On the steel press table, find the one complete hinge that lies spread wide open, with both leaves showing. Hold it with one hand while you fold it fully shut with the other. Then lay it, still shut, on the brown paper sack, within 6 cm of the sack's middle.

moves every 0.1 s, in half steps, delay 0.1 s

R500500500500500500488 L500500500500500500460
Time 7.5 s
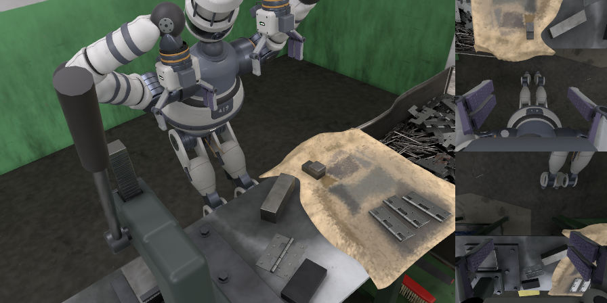C537 R466610430500600500581500558120e405582435 L523599464500600500419500442120e554567519

R505504494 L504502498498502500460
R513512485500496500500e511514485 L507506493494508499460
R525526468498492498500e520522476 L517512489490516497500
R538540451498490498500 L527518482484522495460
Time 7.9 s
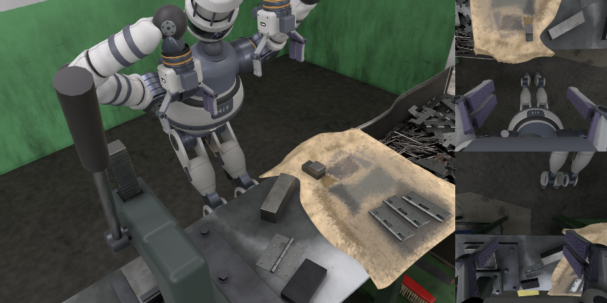C537 R469613427500600500580500560108e408584432 L525600463501600496415499447102e556568520

R549548438498488498500 L534524477480528496460
R554552431498486496500 L536526475478530496460
R556556429496486496500 L536526475477532494460
R556558427494486497500 L536524475477532494460
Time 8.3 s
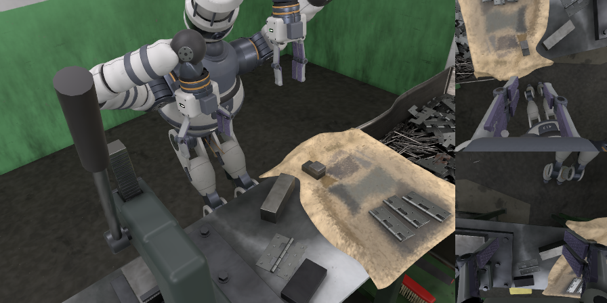C537 R479623413501600499574499567108e416587428 L532605458502598481406495466024e564571523

R558560425494484497500 L538524475477532494476
R560558425496484494500 L538526475477532494500e548538520
R558558425496484494500 L538526475475532494500
R558558425494486495500 L536526475476532496500
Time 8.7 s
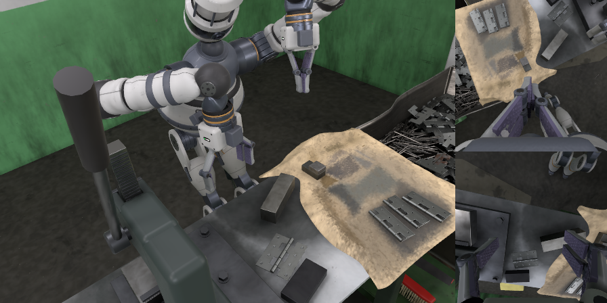C537 R490634400503600499567499574108e424590424 L539610454500594467401496486000e571576527

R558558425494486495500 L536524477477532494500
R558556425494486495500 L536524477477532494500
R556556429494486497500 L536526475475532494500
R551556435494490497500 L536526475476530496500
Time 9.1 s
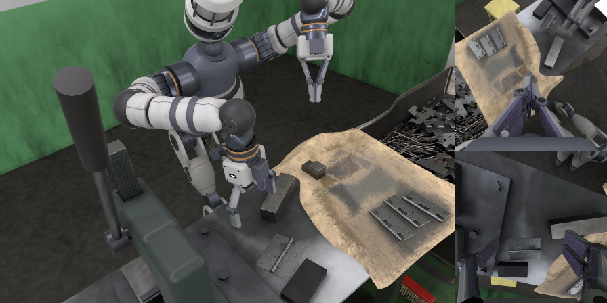C537 R501646385506600497559499581108e439596422 L546615448494588452401499510000e580584531

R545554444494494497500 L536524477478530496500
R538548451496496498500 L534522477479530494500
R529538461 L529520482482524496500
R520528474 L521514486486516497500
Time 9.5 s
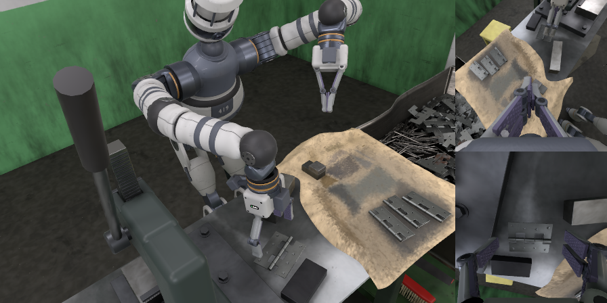C537 R510656375507600497555499584108e456604423 L553620443486580441405506531000e586593536

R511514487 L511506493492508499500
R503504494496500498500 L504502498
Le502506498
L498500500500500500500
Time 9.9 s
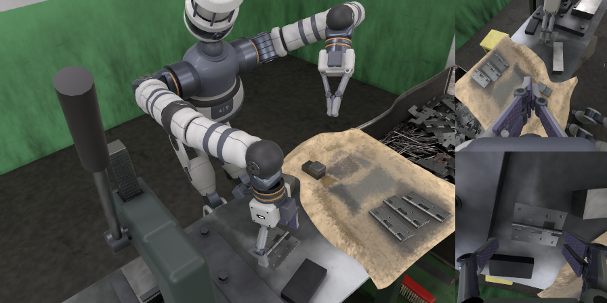C537 R512659372507600495555500584108e462608425 L555622442483577438407508536000e588597538

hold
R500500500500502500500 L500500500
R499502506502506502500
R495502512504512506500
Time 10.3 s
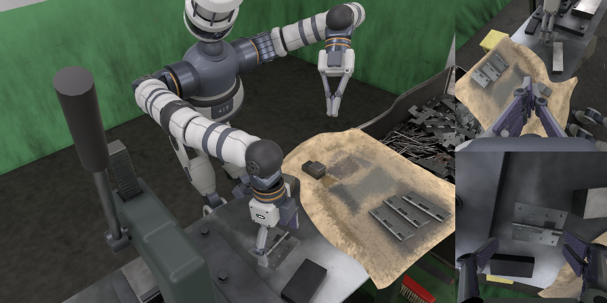C537 R511659372507600495556500583108e462608425 L555622442483577438407508536000e588598538

R492504521507518509500
R492508525507522509500
R494520521507516507500
R495528512504510504500e487514493
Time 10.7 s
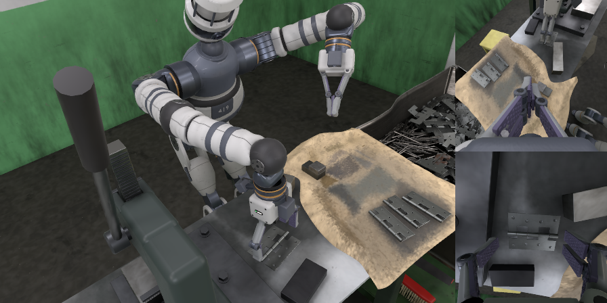C537 R510660376501600499566500575108e462607425 L555622442483577438407508536000e588598538

R499530506e491520491
R500524502e492512495
R498518500e498506496 L500500500
R500512500e496504498
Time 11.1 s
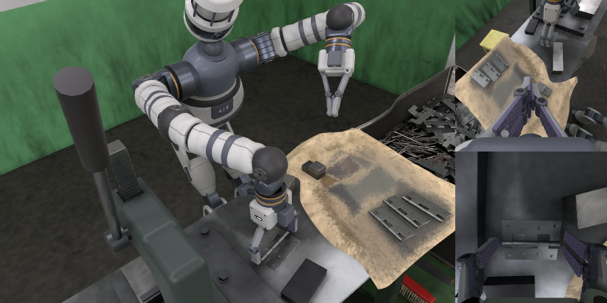C537 R510666377500600500568500573108e460610424 L555622442483577438407508536000e588598538

R500506500
hold
hold
R500500500500500500484
